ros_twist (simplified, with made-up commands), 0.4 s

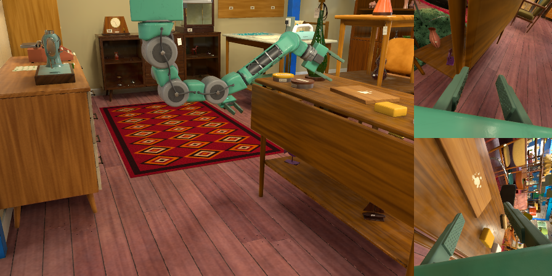R 748 -137 632, 87 -3 -50, 50 -2 87, 80. L 452 449 294, 49 -76 -43, -84 -55 1, 55. Base. Camera -3 -1645 895, 12 93 -34, 99 -13 -1

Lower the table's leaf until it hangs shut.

finished: true
